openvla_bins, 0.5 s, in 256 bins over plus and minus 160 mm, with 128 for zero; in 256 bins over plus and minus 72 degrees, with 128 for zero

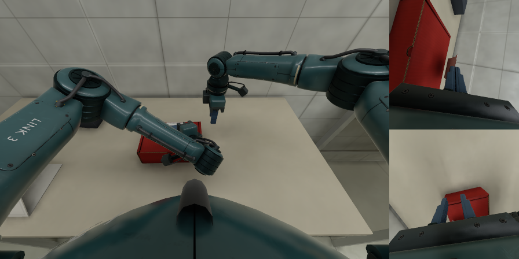R 71 -48 602, -2 67 74, 1 74 -67, 30. L -70 -1 550, -50 -37 79, -1 -90 -43, 0. Base. Head 0 48. Camera 569, 0 -67 -74

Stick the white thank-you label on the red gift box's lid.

56 136 133 128 128 128 71 128 160 148 128 128 128 0 128 128 128 128 128
